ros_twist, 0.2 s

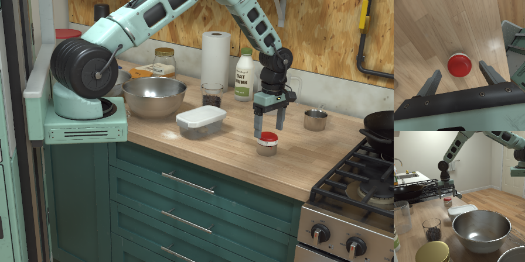R 748 104 76, 0 0 -100, -84 -54 0, 89. Camera 261 -1291 684, 17 90 -39, 98 -17 4

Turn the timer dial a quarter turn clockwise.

twist: {linear: {x: -0.002, y: 0.001, z: 0.156}, angular: {x: 0.00, y: 0.00, z: 0.00}}
gripper: {position: 0.089}
